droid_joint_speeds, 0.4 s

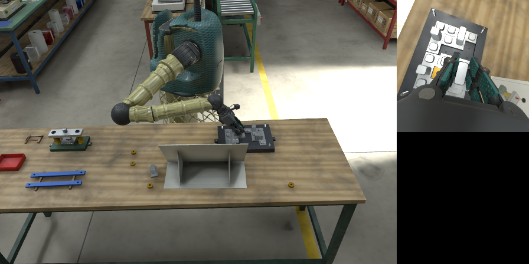R joints 137 103 36 140 71 58 13, 521 -374 119, 49 29 -82, 51 -86 0, 24. Torso joints 697. Base. Camera 1102 -1651 1276, -43 64 -64, 85 52 -5

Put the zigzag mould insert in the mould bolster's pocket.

[-0.01, -0.45, -0.25, -0.03, -0.23, -0.35, 0.46, 1.00, -0.001, 0.000, 0.000, 0.000]
